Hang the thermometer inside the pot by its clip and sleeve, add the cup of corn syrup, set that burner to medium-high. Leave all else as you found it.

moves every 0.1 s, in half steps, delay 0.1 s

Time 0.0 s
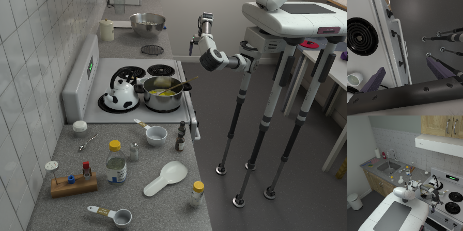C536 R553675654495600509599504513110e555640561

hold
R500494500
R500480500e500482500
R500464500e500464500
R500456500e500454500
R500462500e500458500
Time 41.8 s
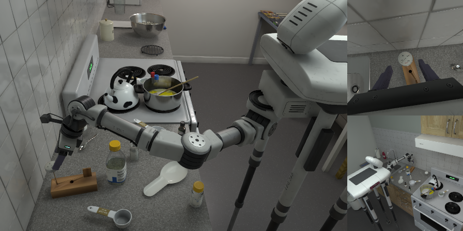C536 R410678420455589490478500598070e523646406

R480534498
R491532499
R496528499
R498516499
hold
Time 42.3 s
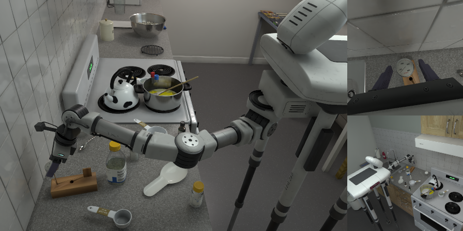C536 R405686420454588489478500598070e520649409

hold
hold
R500500500500502500470
hold
R500500500500500500500
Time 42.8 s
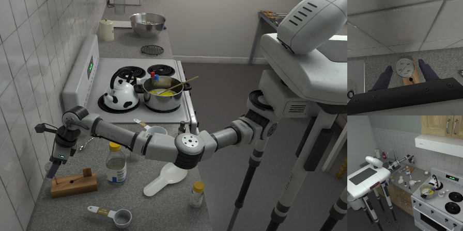C536 R405687419454588490478500598070e520650409

hold
hold
hold
hold
hold
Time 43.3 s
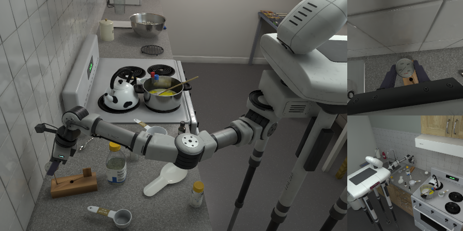C536 R405687419454588490478500598045e520650409

R500492500500500500495
R500478500
R500460500
R500444500
R502430501
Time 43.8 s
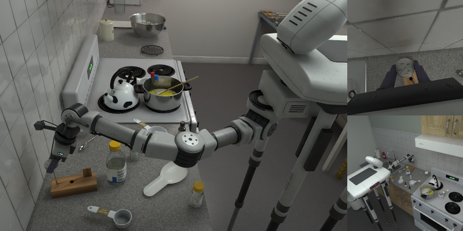C536 R405683419454588490478500598044e520648410

R503422507
R515430527500506500500
R534454564500514500500
R549476592500518500500
R555484603500520500500
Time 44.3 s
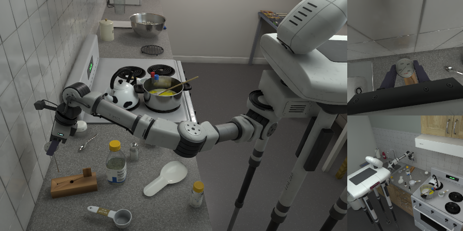C536 R409666426453588492483500598044e521639410

R556486606500520500500e514502483
R557488604501522498500
R555490603501522498500
R555488603501520498500
R554486605503520499500
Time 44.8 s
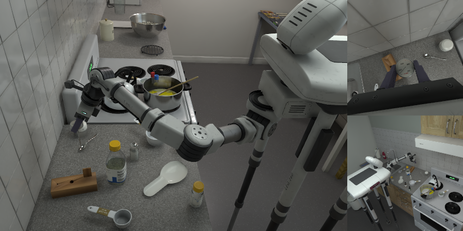C536 R423663452452588500501501600044e524639406

R554486605500522500500
R555488603500522500500
R557488604500520500500
R555486603501520498500
R555486603501520498500
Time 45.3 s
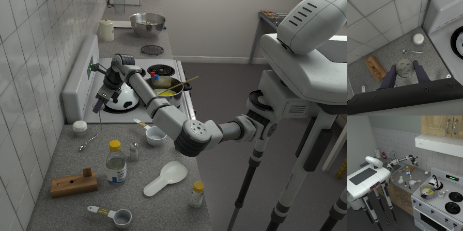C536 R437659479453588509519501598044e522636410

R555486603500522500500
R555488603502522501500
R555486603502520501500
R555486603500520500500
R555486603500520500500e474492555
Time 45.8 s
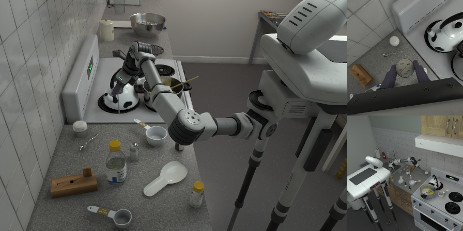C536 R452656506455588518537500593044e518632419

R555486603500522500500
R555486603500522500500
R555486603500520500500
R555486603500520500500
R555488603501520498500
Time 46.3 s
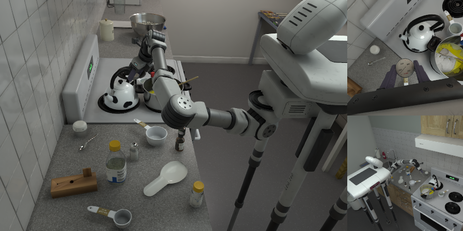C536 R466652533459588525553501585044e512629434

R556488602503522499500
R556486602502520501500
R556486602500520500500
R557486604500520500500
R555488601502520501500
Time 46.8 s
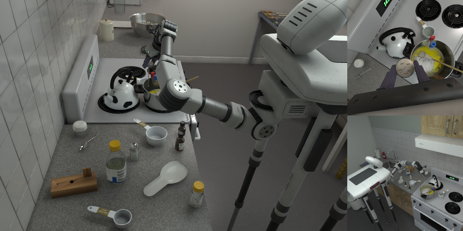C536 R481649559465588532568500573044e509625454

R550488593502520501500
R540490573500516500500
R530492552500510500500
R516496530502506501500
R507498512
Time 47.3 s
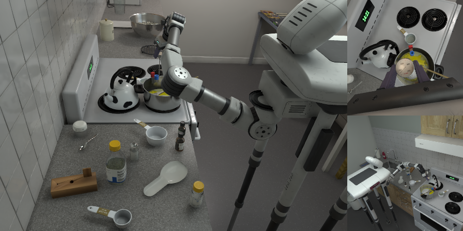C536 R493646580470588537578500563044e510623472

hold
hold
R500500500
R497500508500500500490
R492502519498500499500
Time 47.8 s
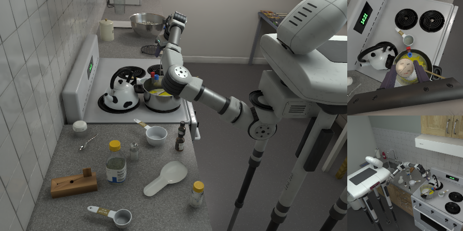C536 R494646582470587538579500562044e511623473

R487506537
R480508554498500499500
R478510560
R480512554
R485516536500500500500
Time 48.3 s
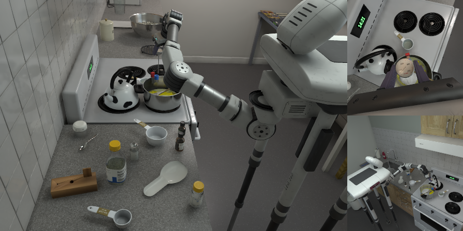C536 R490647592471588537579500561044e513624484

R493520517
R499522504
R500520500e492516497
R501518498
R501518498
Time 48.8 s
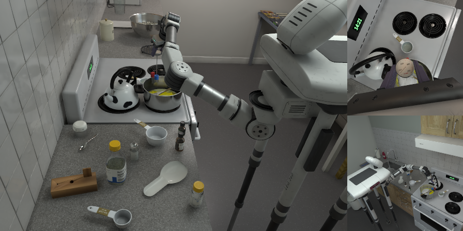C536 R488652597471588537579500562044e513627489

R500520500
R500520500
R500530500
R500542500
R500552500
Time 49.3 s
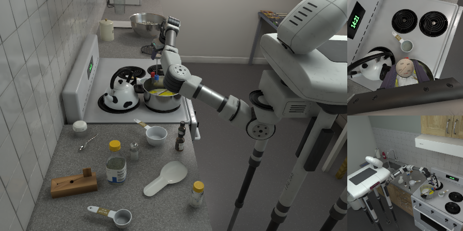C536 R489657597471588537579500561044e511630488

R501558498
R501558498
R500558500
R500556500
R500550500
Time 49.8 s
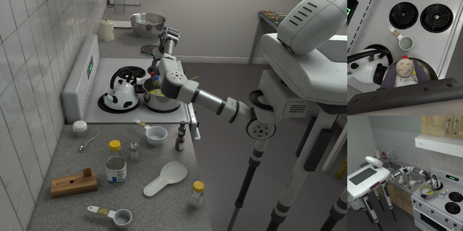C536 R489671596471588537579500562044e509635486

R501544498
R501536498
R500532500
R500530500502500501500
R500528500
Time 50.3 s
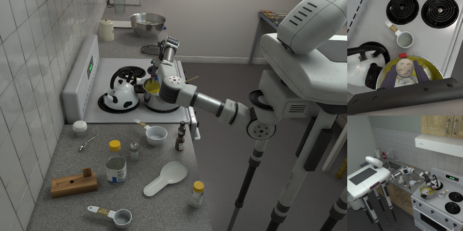C536 R489680596471588537579500562044e508640484

R499528502503500502500
R499532502
hold
R499526502498500496500
R499518502
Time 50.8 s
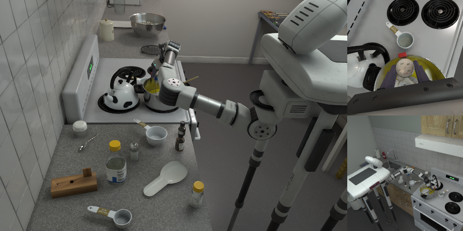C536 R489682596468586540579501562044e507641482

R499510502
R501506503495500497500
R501504503
hold
R502504501499500497500
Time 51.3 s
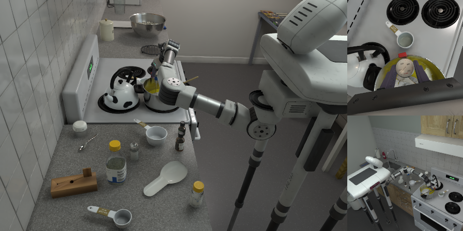C536 R489682596469587539579501562044e507641483

hold
hold
hold
hold
hold
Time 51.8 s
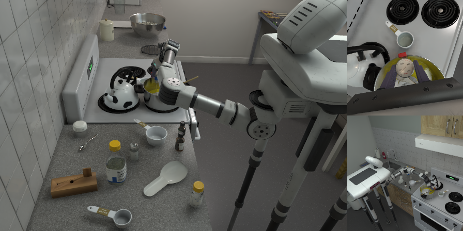C536 R489682596469587539579500562044e507641483

R500506500498500499515
hold
hold
R499500502
R500492500
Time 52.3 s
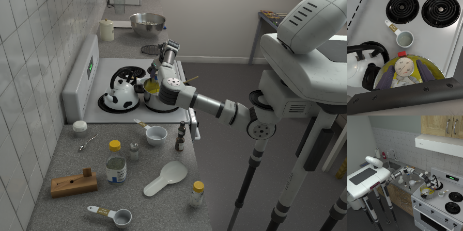C536 R489683596469587539579500562059e507641483

R500482500
R500470500
R499454502
R500442500
R500436500
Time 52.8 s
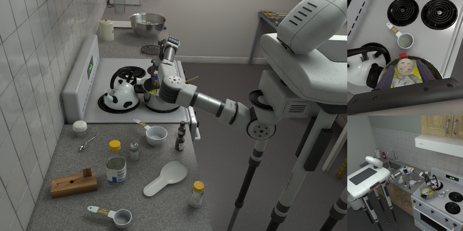C536 R489677596470587539579500562059e508638484

R500442500
R499456502
R499472502
hold
hold
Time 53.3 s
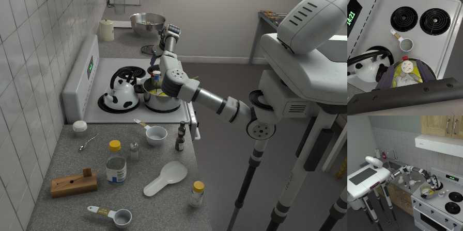C536 R489664596470587539579500562059e510632485

hold
hold
hold
B499498501
B498495503
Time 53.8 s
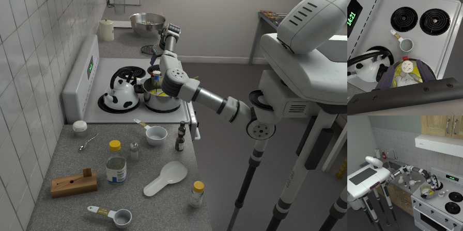C536 R489664596470587539579500562059e510632485

B495492506
B493488508
B491484510
B490481513
B488478516
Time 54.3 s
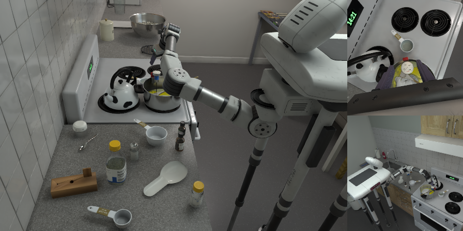C536 R488664597469587538577500563059e512632487

B486474518
B485471519
B483468521
B482466523
B481463525
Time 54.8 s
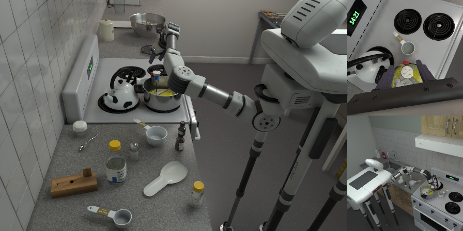C536 R486664601466587536573500568059e517632492

B480461527
B478458528
B477457529
B477455530
B476454531
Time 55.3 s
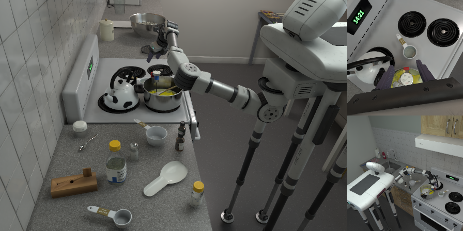C536 R482664606463587532566500575059e523632500

B476453532
B475453533
B475452533
B475452532
B475452532
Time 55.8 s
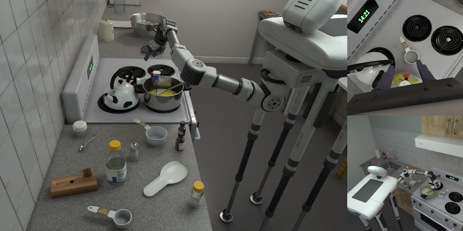C536 R477664610460587528557500582059e530632510

B476452532
B476453532
B476454531
B477456530
B478457529
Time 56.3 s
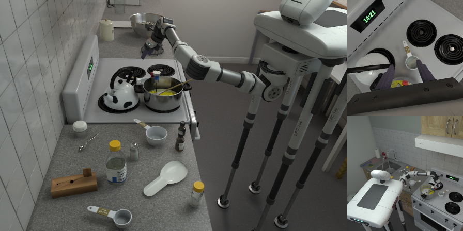C536 R472664615457587523547500588059e536632522

B479459528
B480461526
B481464524
B482467523
B483470521
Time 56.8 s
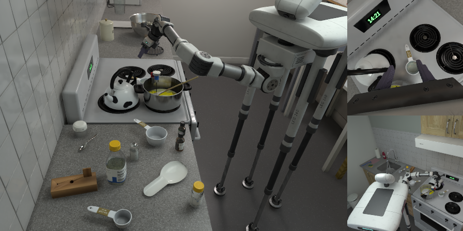C536 R467664618455587519539500592059e539632532

B485472519
B487475517
B489478515
B490482512
B492486510
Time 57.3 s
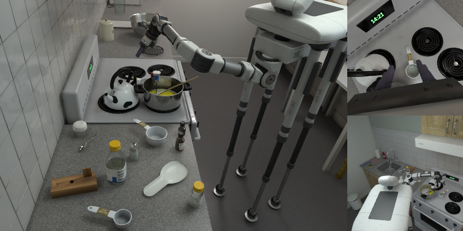C536 R463664620454587516532500595059e542632539

B494489507
B496493505
B498496502
hold
hold
